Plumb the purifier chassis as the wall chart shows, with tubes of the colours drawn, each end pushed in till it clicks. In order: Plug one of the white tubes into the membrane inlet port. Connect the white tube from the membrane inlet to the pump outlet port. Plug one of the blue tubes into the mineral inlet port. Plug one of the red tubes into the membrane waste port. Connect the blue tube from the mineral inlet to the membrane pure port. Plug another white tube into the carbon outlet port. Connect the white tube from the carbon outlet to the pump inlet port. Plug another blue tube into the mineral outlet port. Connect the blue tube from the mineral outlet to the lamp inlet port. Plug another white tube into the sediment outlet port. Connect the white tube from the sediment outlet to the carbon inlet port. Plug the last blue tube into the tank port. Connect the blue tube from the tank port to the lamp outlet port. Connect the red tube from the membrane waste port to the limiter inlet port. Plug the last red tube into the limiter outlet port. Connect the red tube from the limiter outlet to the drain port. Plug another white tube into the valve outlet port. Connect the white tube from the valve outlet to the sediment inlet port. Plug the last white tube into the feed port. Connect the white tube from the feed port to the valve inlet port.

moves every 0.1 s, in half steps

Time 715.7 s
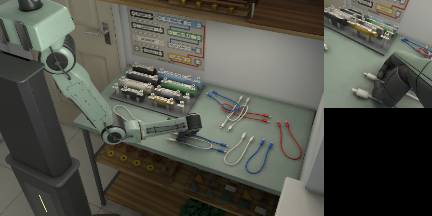C540 R507813563467594507533505594000t523545628i525568630m508552590r487549580e438747512

hold
R500508500t500503501
R499502502t500502498i500497499
R499494502t501511493i502489494m500500497r500500497
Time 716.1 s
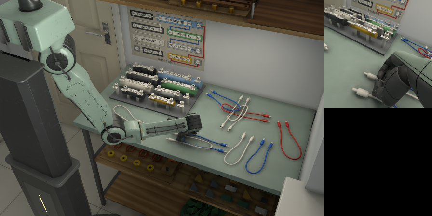C540 R507813563467594507534505594000t522547629i524569630m508553590r487549580e437747512

R499482502t503519487i504481488m500499496r500500496
R498468499t502517490i503484491m500500496
R498462499t502512493i502489495m500500496r500500497
R500462500t501509496i501493497m500500496r500500497
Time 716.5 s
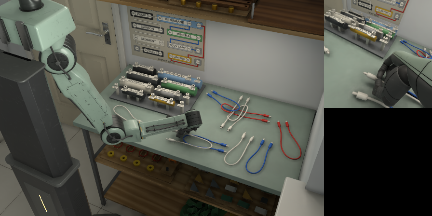C540 R507807563467594506533505594000t523549627i526566628m508552585r487549575e436748512

R500478500i501492497m500500496r500500497
R500494500m500500496r500501497
Ri501491496m500500496r500501497
Rt501511494m500500496r500501497
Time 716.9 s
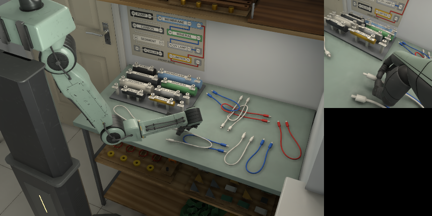C540 R507804563466594506533506594000t523548628i526566629m508552579r487549571e436748512

Rm500501497r500501497
R500496500
R499482502m500501499r500501498
R497464501497498497500r500501499
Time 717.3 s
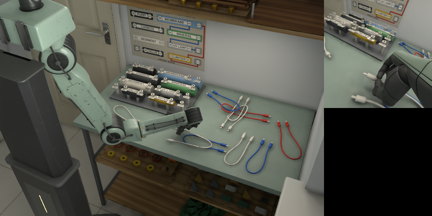C540 R507803563466594506533505594000t523548628i525566629m508553576r486551568e436748512

R492448504493496489500
R489436507491494482500t502512494i502490495
R482426509489492477500t502514492i502488493
R476418513484490471500t502517490i502485492
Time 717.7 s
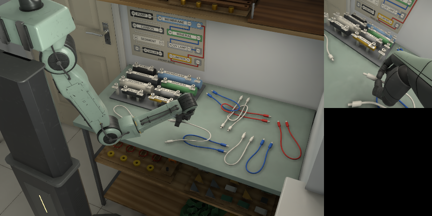C540 R505789564479598499530507595000t523548629i525566629m508554576r486551567e432749512

R473418516483490471500t503519488i503483490
R471420516483490471500t504521487i504482489
R469424517483492469500t503523485i503480487
R468426519483494469500i504480487
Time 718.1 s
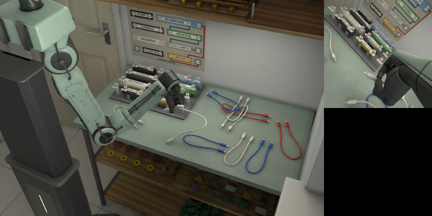C540 R500771567503599486527513596000t522549628i525565629m508554576r486551567e425750514

R466428518483494471500
R466430520481494470500
R464430519481496468500
R464432519483498469500
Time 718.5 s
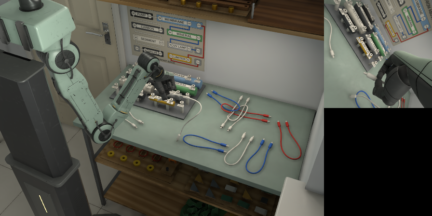C540 R493755570528592473527519594000t522549628i525565629m508554576r486551567e422751518

R461432521483498469500
R461432521483498469500t504522485
R461434521484500467500
R459436520484502467500t504523485
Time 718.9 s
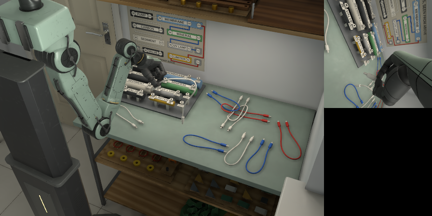C540 R486740574549579463532523592000t522549629i525565629m508554576r486551567e419750523

R459436520484502467500
R459436520485500470500
R459438520486502468500
R459436520486504466500
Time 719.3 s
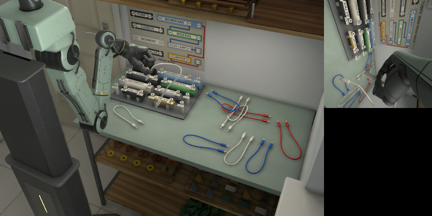C540 R477725578566560455539524589000t522549629i525565629m508554576r486551567e414749530

R456432519488502466500t504523484
R453430520488502466500
R451428519489504464500
R449426519493504464500
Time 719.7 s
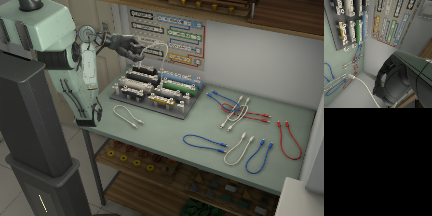C540 R468708582578537450546520586000t522549629i525565629m508554576r486551567e407748538

R445422517498504463500
R444420515501502466500
R444422508506502477500
R449428501509500486500
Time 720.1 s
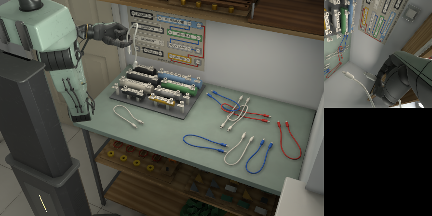C540 R455690585584520449551507586000t522549629i525565629m508554576r486551567e399745544

R458448494511500499500
R468470489509500510500
R482496490
R494514494
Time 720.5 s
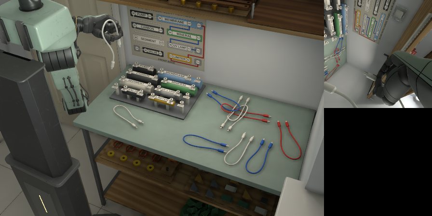C540 R448683583584525451550503587000t522549629i525565629m508554576r486551567e394742551

R499516496500502500500t504521486i504481488
Rt503519488i503483490m500501499
Rt503517489i503485491r500501499
Rt502513492i502489494m500501499
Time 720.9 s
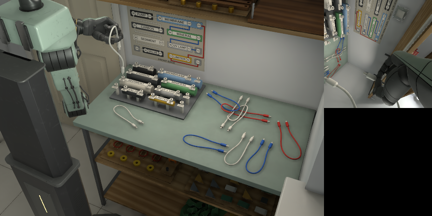C540 R447685583583525451550502586000t523549629i526565629m508555575r486552567e394743549

Rt501511494i501491496
hold
R501502498i501490495m500499500
R500512500m500499501e499512502
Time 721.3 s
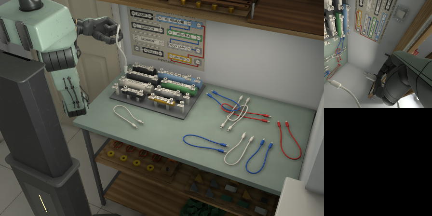C540 R447685583583525451551502586000t522548629i525566630m508555575r486552567e394743548

R500524500t501509494i501492496r500499501e499524504
R500534500t502510494m500500502r500499502e499534504
R500542500t501510494e501540498
R500550500t501508495i501494497m500500502e503546491
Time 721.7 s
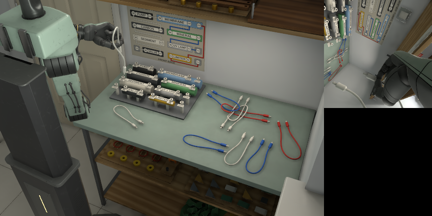C540 R447693583583525451551503586000t522548630i525566630m508554577r486551568e394750548

R500548500t501508496m500499502r500499502e503544492
R500544500t501508495m500499502e501542498
R500544500t501509495i501492496e501542498
R500540500t501510495e499540502
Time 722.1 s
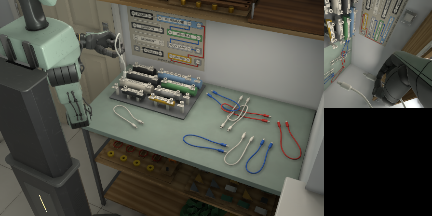C540 R447703583583525451550502586000t522548630i525566630m508553579r487550570e395760547

R500538500i502491496e499540504
R500540500t501509495i501493497e499540502
R500542500t501507496i501494497e501542498
R500540500t501508496m500500501r500500501e499540502
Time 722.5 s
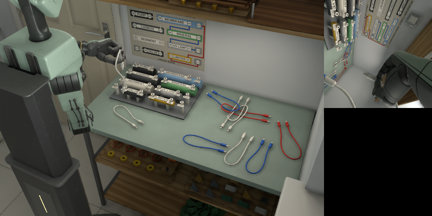C540 R447712583583525451550502586000t522547630i525566631m508553579r487550570e395769547

R500542500e500542500
R500542500t501505497i501496498m500500502r500500501e500540500
R500538500m500500503r500499502e499540502
R500538500r500499502e499540502
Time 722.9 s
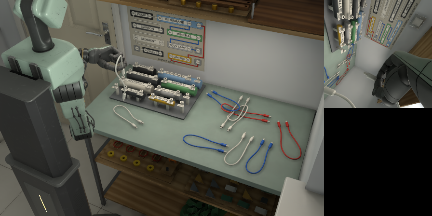C540 R447721583583525451550502586000t522547630i525567631m508553581r487550572e395778547

R500538500m500500502r500499502e499540502
R500540500e500540500
R501540498m500500501r500500501e500540500
R501536498e498538506
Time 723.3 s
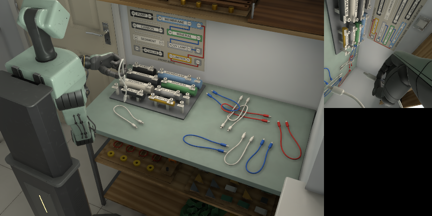C540 R447730583583525451550502586000t522547630i525567631m508553583r487549574e395787547

R500524500m500500501e497532516
R500512500e498516512
hold
hold
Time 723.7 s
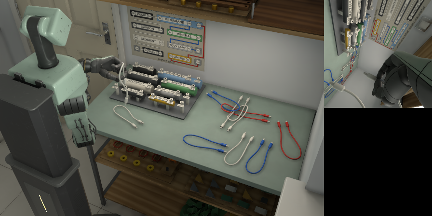C540 R447733583583525451550503586000t522547630i525567631m508553584r487549574e394791549

hold
hold
hold
hold
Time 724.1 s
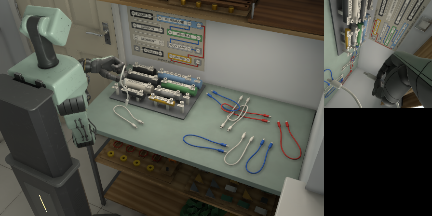C540 R447733583583525451550503586000t522547630i525567631m508553584r487549574e394791549

R500500500
hold
hold
hold
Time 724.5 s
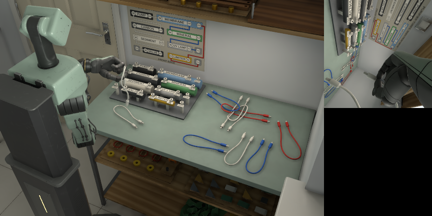C540 R447733583583525451550502586000t522547630i525567631m508553584r487549574e394791549

hold
Rt501506497i501495498
R502500505t501507496i501494497m500500499
R510500520t501508496r500500499
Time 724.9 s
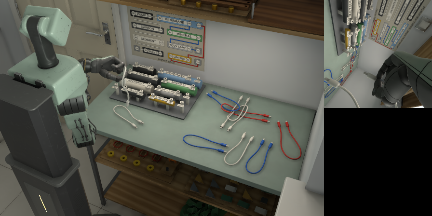C540 R448733583583525451550502586000t523547630i525567631m508553584r487549574e394791549

R519496538i501493497m500500498
R528490554t501509495m500500498r500501498
R534484567500502500500i501492496m500500498
R537474578498506499500t501510495
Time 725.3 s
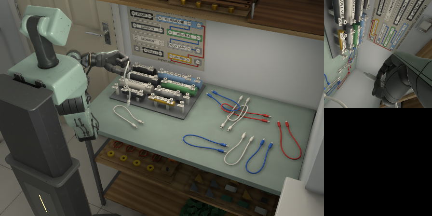C540 R453731594582525449552503585000t522547630i525566631m508553581r486550572e397787557

R540466586497508497500t501510494i501492496
R542462588497508497500t502511494i502491496
R543460591499506497500i502491495
R543460591t502512493i502490495m500500501
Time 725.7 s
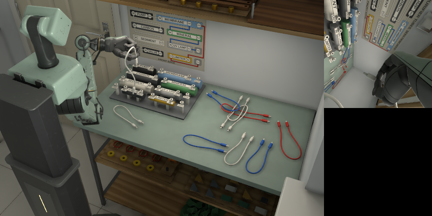C540 R462723613579522443558504581000t523547630i525566630m508553581r486550572e402776573

R545470590t501513493
R547486590503494503500i501490494
R548504588507488504500t502514492i502489494
R545526579509482505500
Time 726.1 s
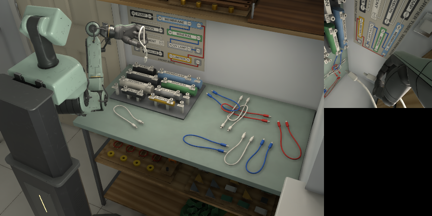C540 R472720633580525445556503583000t522548630i525565630m508553581r486550572e408765583

R537542564509480505500t502514491i502488493
R527548545509482505500t501515491m500500499
R517546529507488504500i500487493
R509540516
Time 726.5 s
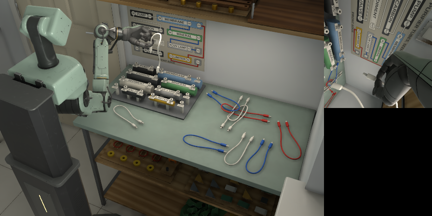C540 R479730644584531455547501588000t523548630i528565630m508553581r486550572e412767581

R504530508500496500500t501516490i500487492m500500499r500500499
Ri495489493m500501498r500500498
R500504500t499513492i496491495m500501497r500501497
Rm500501497r500501497
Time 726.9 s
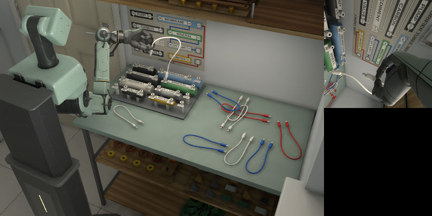C540 R480734645584531456546501589000t523548630i528565630m508554579r486551570e412769580

hold
Ri500490494m500500498
hold
hold
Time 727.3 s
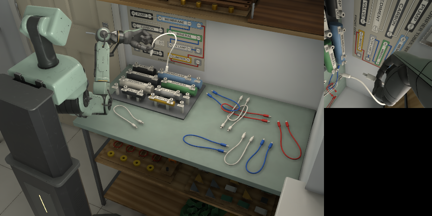C540 R480734645585531456546501589000t522548630i526565630m508554576r486551568e412769579

hold
hold
hold
Rr500501499
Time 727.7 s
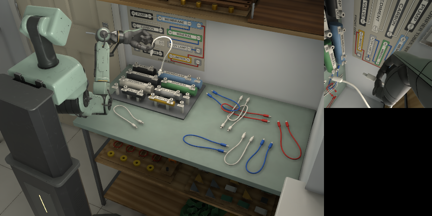C540 R480734645585531456546501589000t522548630i526565630m508554576r486551568e412769579

hold
hold
hold
hold
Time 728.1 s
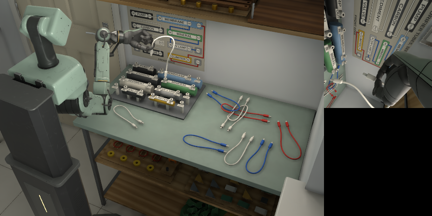C540 R480734645585531456546501589000t522548630i526565630m508554576r486552567e412769579

hold
hold
hold
hold
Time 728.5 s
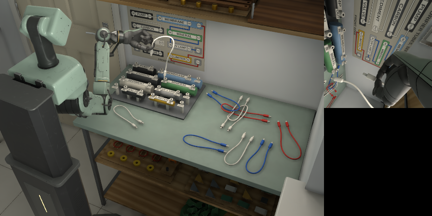C540 R480734645585531456546501589000t522548630i526565630m508554576r486552567e412769579

hold
hold
hold
hold
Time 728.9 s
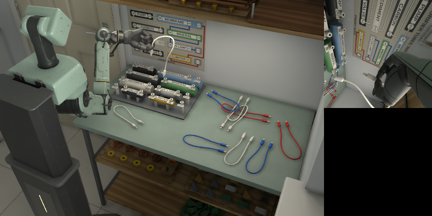C540 R480734645585531456546501589000t522548630i526565630m508554576r486552567e412769579

hold
hold
hold
hold
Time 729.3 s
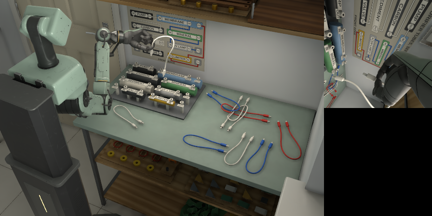C540 R480734645585531456546501589000t522548630i526565630m508554576r486552567e412769579

hold
hold
hold
hold
R506506502
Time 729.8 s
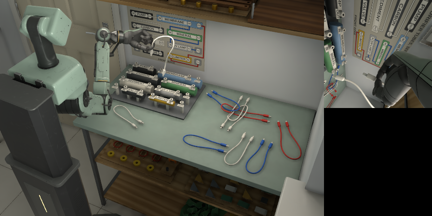C540 R480734645585531456546500589000t522548630i526565630m508554576r486552567e412769579

R513516506
R518524510
R521528513
R524532517
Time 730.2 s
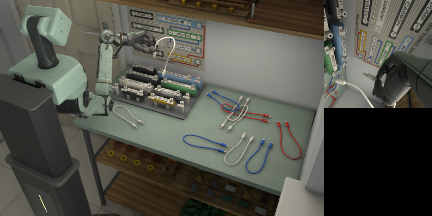C540 R484740648584531456546501589000t522548630i526565630m508554576r486552567e414770579

R526538517
R526550515
R525560515
R516568510t502514492i502489494
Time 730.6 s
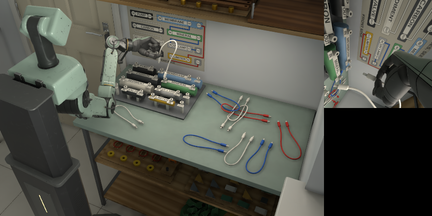C540 R489751651584531456546501589000t522548630i526565630m508554576r486552567e416772576

R507570504t502516490i502486492
R501570503i501487492
R500572500502500501500t501514492i499489494
R502570507505504504500
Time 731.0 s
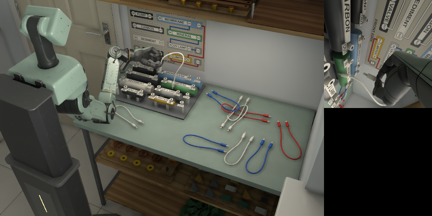C540 R490767652584531456547500588000t522548630i525565630m508554576r486552567e416776572

R505562516510508508500t503516490i503487492
R508540532516512514500t503517490i503486492
R511522548521516518500t503517489m500500501r500499501
R513506560523516519500t503518489i503485491
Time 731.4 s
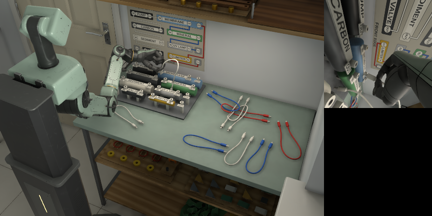C540 R492776660575545452556494582000t522548630i525565630m508554576r486552568e418771578

R513502566519514517500m500500502r500499502
R511500561514510513500t503519488i503484490
R510500552510504508500
R507500541505500504500t503520487i503483490
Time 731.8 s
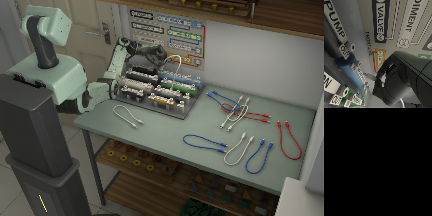C540 R494777672568555451563492577000t522548630i526565630m508554578r487551569e421754590

R505500534i503483489
R504502525t503521486i503482489
R503502516t504521486
Ri504482488
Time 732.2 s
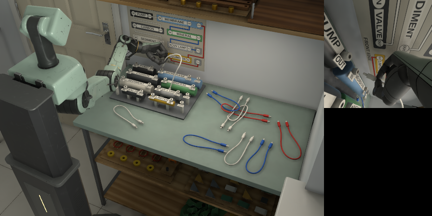C540 R495777677568556452562492578000t522548630i525565630m508554578r487551569e422746595

R499500502502500501500t503518489i503485491m500500498r500501498
R500500500t502514492i502488494m500501497
Rt502513493i502490495
Rt502513492
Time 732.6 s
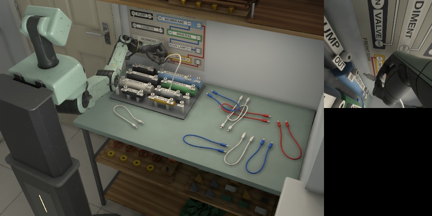C540 R495777677567556452562491578000t522548630i525565630m508555575r486552567e422746595

hold
Rm500499501
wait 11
R500508500499500504500
R499516502499500508500
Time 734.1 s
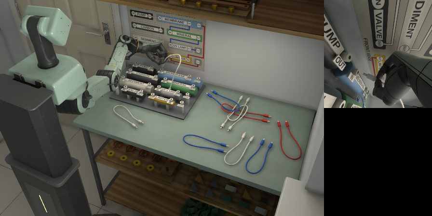C540 R495778677567557452562492578000t522548630i525565630m508554576r486552567e423745595

R501516503
R502514501
R500508500
R500506500
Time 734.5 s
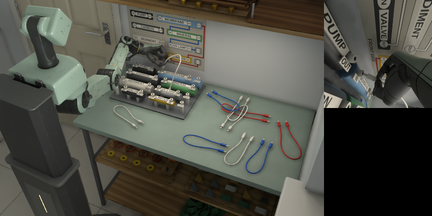C540 R495781677565558452563494578000t522548630i525565630m508554576r486552567e423744595

R500506500
R497508501498498499500t502514491i502488493
R492506504493494489500t503517490i503486492
R489504507488488481500t503519488i503484490
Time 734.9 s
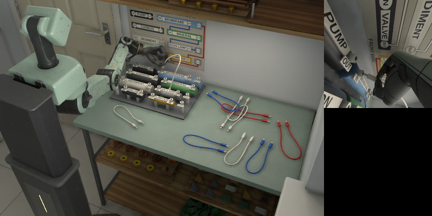C540 R494781678568555452561493579000t522548630i525565630m508554576r486552567e422745595

R487504508485484476500t504521486i504482489
R486502510484484473500
R487504508484486473500
R487504506487486476500t504523484i504480487
